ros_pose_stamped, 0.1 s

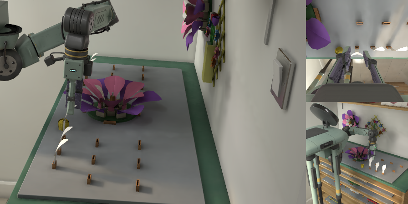R 488 -230 131, -6 0 -100, -1 -100 0, 36. Base. Camera 668 -1512 695, 4 92 -39, 100 -1 8
pose: {position: {x: 0.4877, y: -0.2302, z: 0.1313}, orientation: {x: 1.000, y: -0.003, z: -0.031, w: 0.001}}
gripper: {position: 0.0356}
base: {forward: 0.0000, left: 0.0000, turn_left: 0.000}

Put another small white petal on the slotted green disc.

pose: {position: {x: 0.4897, y: -0.2252, z: 0.1793}, orientation: {x: 0.999, y: -0.029, z: -0.031, w: 0.001}}
gripper: {position: 0.0351}
